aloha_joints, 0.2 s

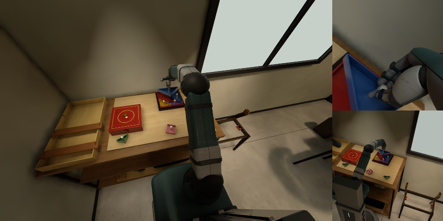R joints 4 43 74 27 1, 764 -35 154, -1 1 -100, 100 -8 -1, 7, tips 15 33 124, 24 54 125, 7 56 126. Torso joints 581. Base. Camera 17 156 731, 64 -14 -75, -22 -98 0
[0.071, 0.750, 1.284, 0.471, 0.009, 0.07, 0.015, 0.033, 0.124, 0.024, 0.054, 0.125, 0.007, 0.056, 0.126, 0.581, 0.000, 0.000, 0.000]

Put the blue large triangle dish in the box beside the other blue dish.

[0.072, 0.905, 1.030, 0.559, 0.009, 0.00, 0.015, 0.041, 0.122, 0.024, 0.052, 0.124, 0.006, 0.050, 0.123, 0.581, 0.000, 0.000, 0.000]
